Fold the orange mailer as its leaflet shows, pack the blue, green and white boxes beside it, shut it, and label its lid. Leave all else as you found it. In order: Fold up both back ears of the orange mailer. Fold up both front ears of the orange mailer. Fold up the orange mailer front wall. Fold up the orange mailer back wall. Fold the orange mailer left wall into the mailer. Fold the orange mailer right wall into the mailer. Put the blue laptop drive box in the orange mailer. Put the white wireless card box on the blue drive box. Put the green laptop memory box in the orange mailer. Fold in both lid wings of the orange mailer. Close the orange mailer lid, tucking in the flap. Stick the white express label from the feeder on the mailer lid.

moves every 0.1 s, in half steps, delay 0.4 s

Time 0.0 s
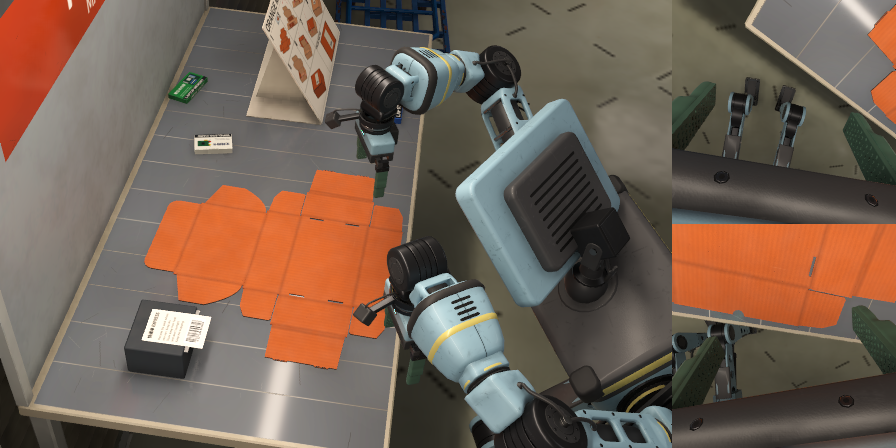C545 R538805593500600500474500597110e600768636 L548799479500600501473499596110e589762415

hold
B501498498
B502495493
B504489487
B505483481
B507478475
B509475469
B510471464
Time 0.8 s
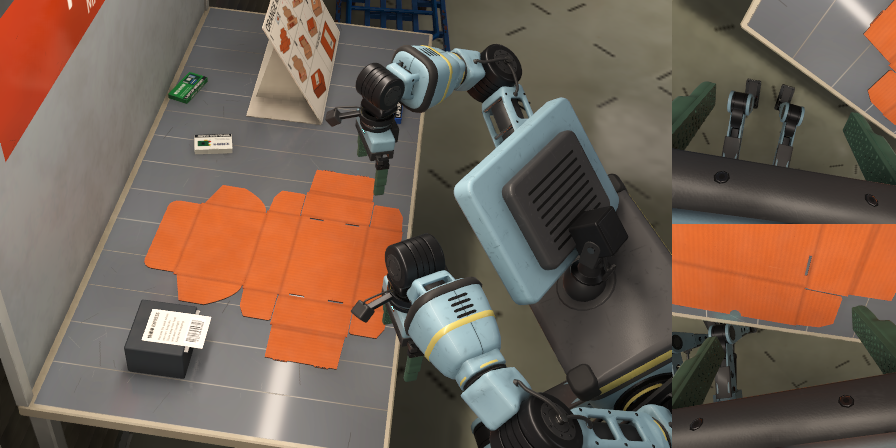C545 R538805597500600500476500597110e601768639 L546799483500600501475499597110e585762418

B510468461
B511465459
B511464458
B511464457
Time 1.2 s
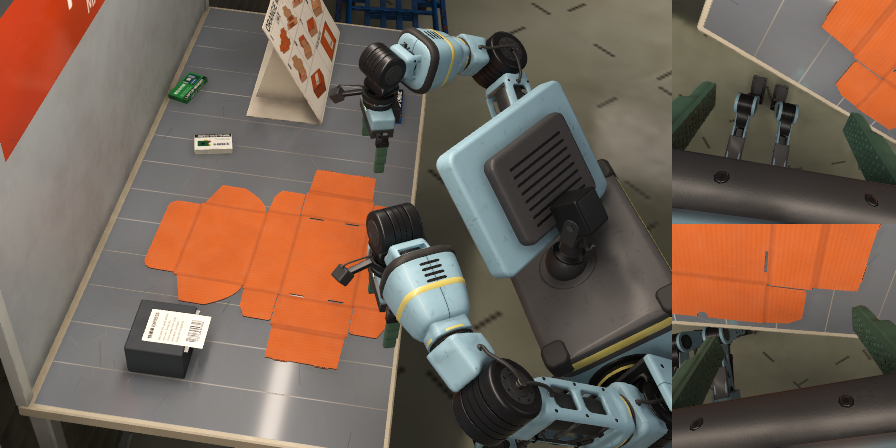C545 R541805621500600500486500599110e607768654 L537799507500600501486499599110e571762435

B511464457
B511466459
B510468461
B510471465
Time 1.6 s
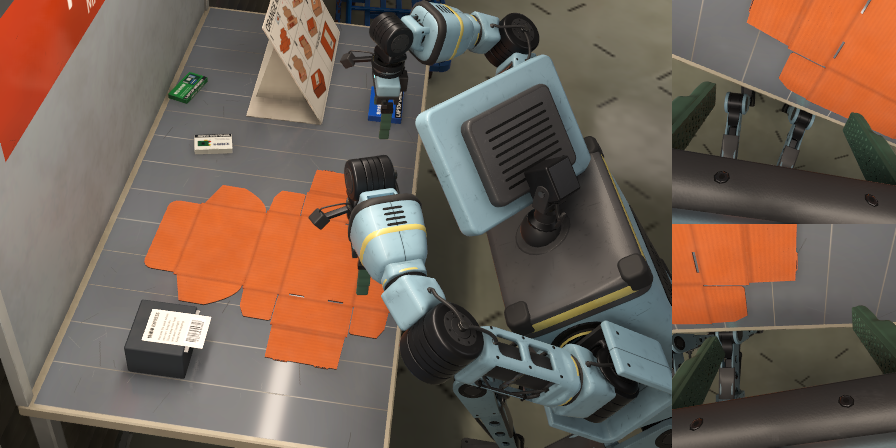C545 R547805647500600500498500600110e618768674 L530799534500600501497499600110e554762461

B509474469
B507478474
B505483480
B504489487
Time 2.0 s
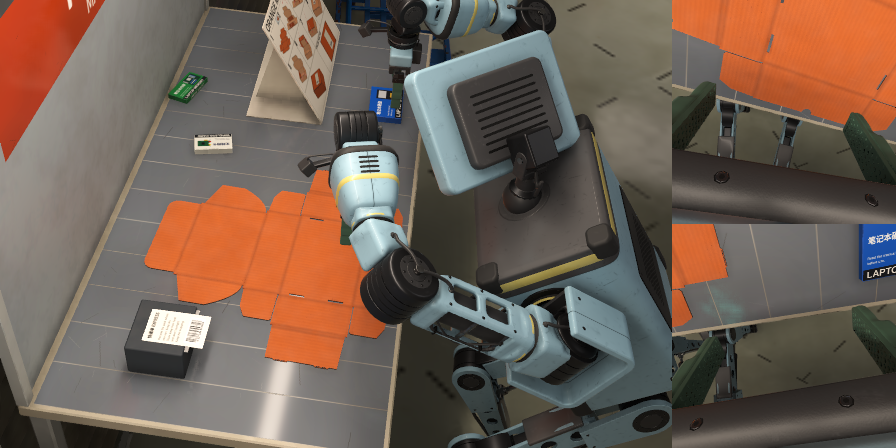C545 R557805673500600500510500600110e630768691 L526799563500600500509500600110e541762488

B502495493
hold
hold
hold
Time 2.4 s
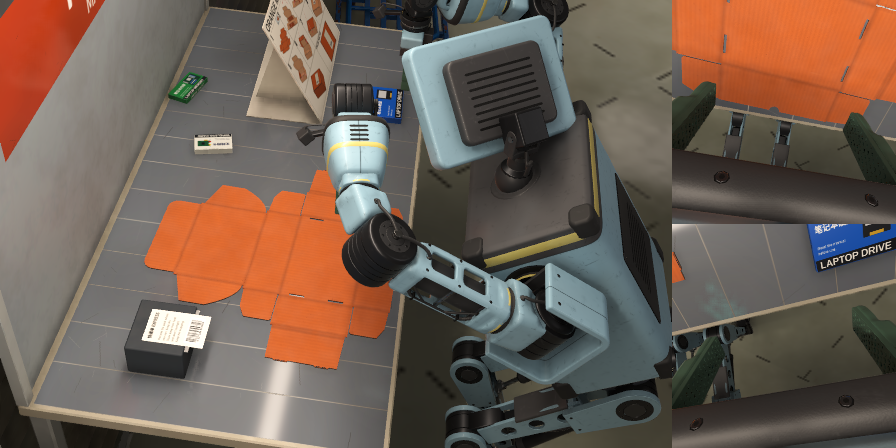C545 R564805686500600500516500599110e638768699 L526799578500600500516500599110e536762502

hold
hold
hold
R501500502
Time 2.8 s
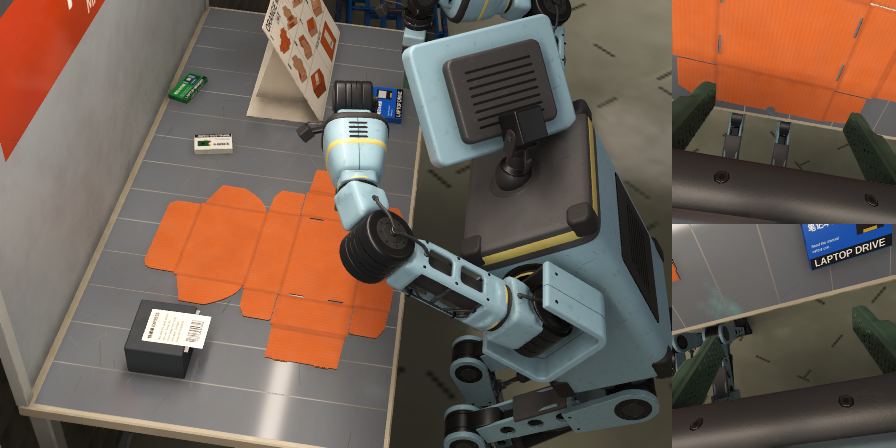C545 R564805686500600500516500599110e638768699 L526799578500600501516499599110e536762503

R502502503498502501500
R502506506497504502500
R503508508497504502500e509510503
R503508508498506504500e511510502
R504510507498506504500e512514504
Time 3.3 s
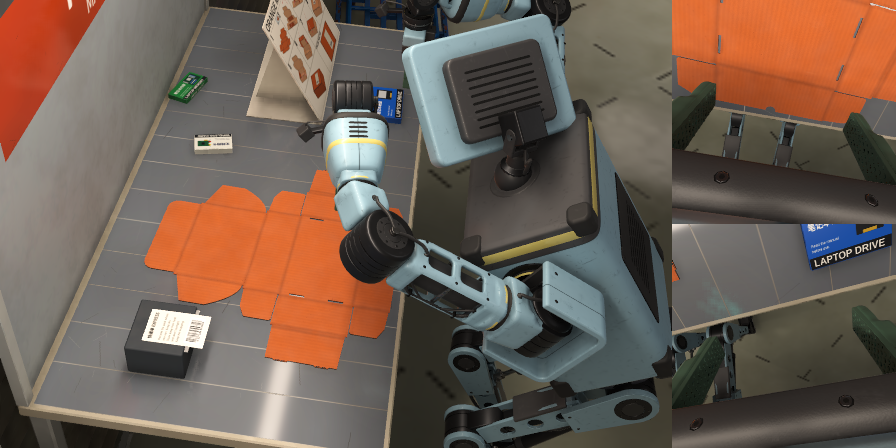C545 R564805687500600500517501599110e638769700 L525799578500600501516499599110e536762503

R504514509495506503500e512522507
R502516511493508504500e513528508
R501520509492508506500e513530508
R500522507492508506500e513532508
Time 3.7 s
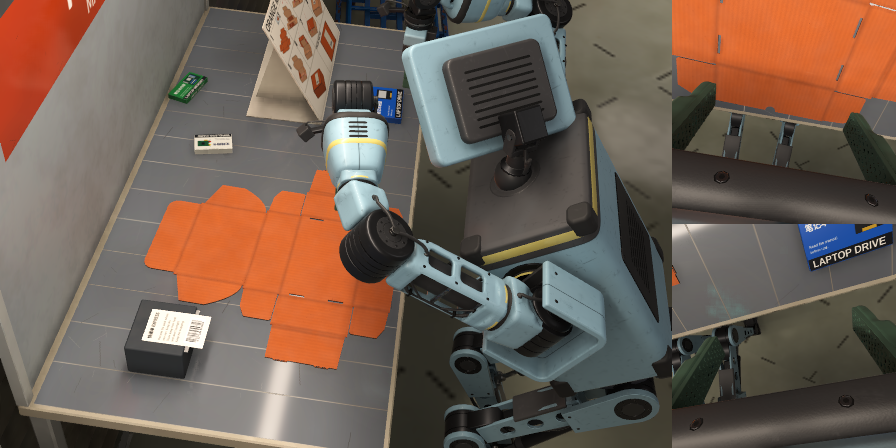C545 R565807688497600498521503598110e641772701 L526799579500600501516499599110e536762503

R497524507492508506500e508536509
R494526502492506506500e504540509
R490526499492506506500e499542510
R487528494492504506500e497542509
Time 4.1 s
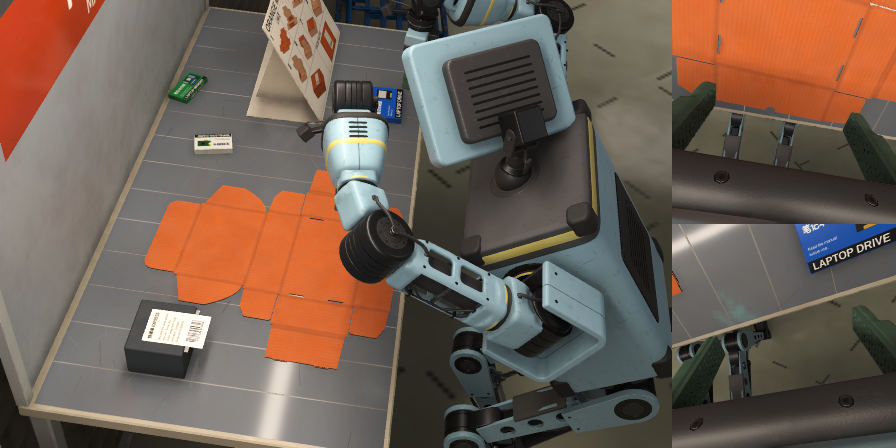C545 R565810690493599492526509596110e643778703 L526799579500600501516499599110e536762503

R481528489490504507500e491542508
R476528485490502507500e484544508
R472526480492500506500e477542508
R469522475493498507500e474536508
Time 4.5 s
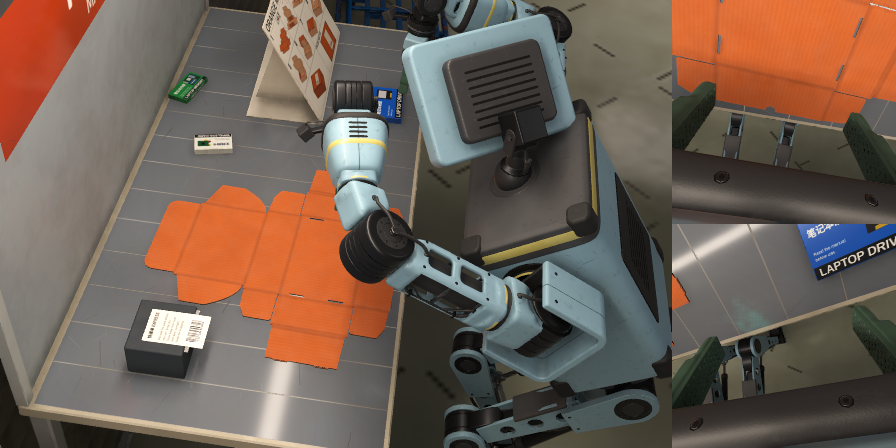C545 R563817690488598486530517594110e643787705 L526799579500600501516499599110e536762503

R466520470494498506500e469534504
R461516463494496506500e462532504 Le501498502
R459514460496494505500e457524505
R456508455497492507500e451522502
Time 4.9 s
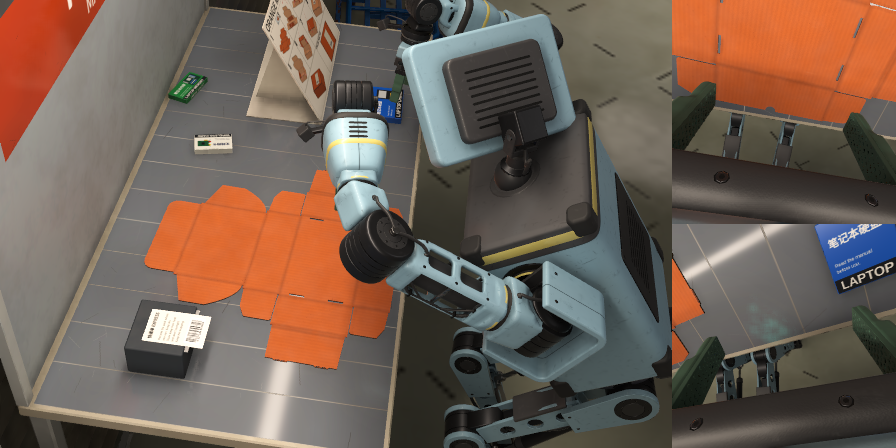C545 R558822687484597480530524592110e638797706 L525799579500600501516499599110e536762503

R457504454499492506500e450512500
R459502453502492506500e447504497
R458496451504492507500e453498498
R461494452506490506500e448492494
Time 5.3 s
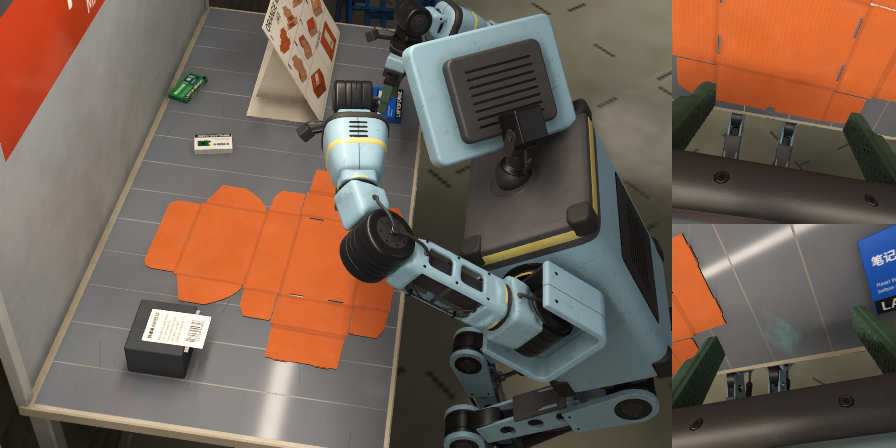C545 R549826678480595476525529592110e629803707 L526799579500600501516499599110e536761503

R464490454506490506500e452488493
R467488455508492504500e454482492
R468488456511492505500e456476491
R471484460512492507500e456474488
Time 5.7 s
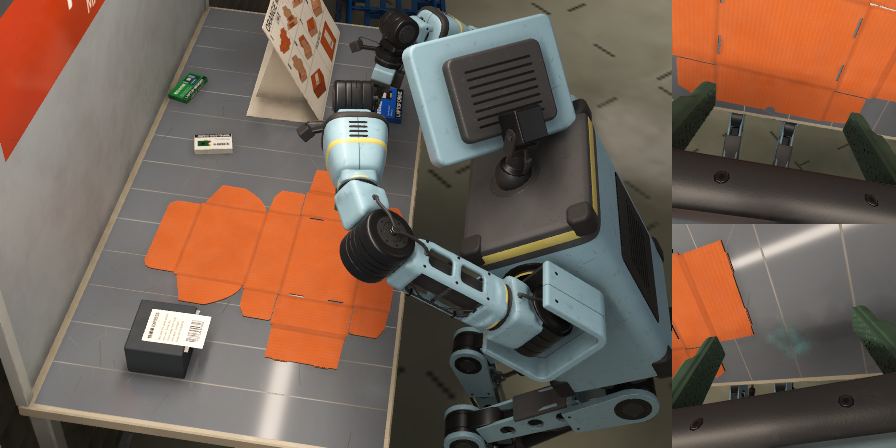C545 R539825667478595477517527595110e618803706 L526799579500600501516499599110e536762503

R476484463512492507500e464474490
R479486468512494507500e469470490
R481484472512496507500e472466487 Le500500500
R483484475512496504500e474464486
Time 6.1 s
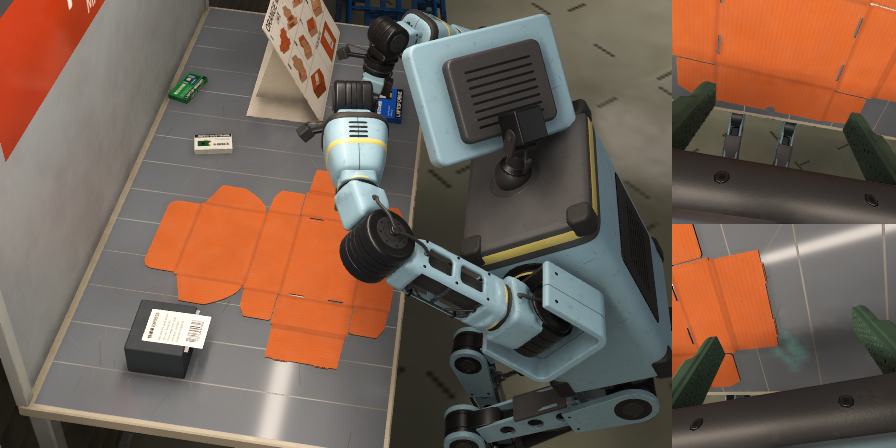C545 R533823658476595481511522597110e607798704 L525799579500600501516499599110e536762503

R486486478512496504500e477468487
R486486483511496505500e482470488
R491488487511498505500e486476490
R492488488509498503500e490478492
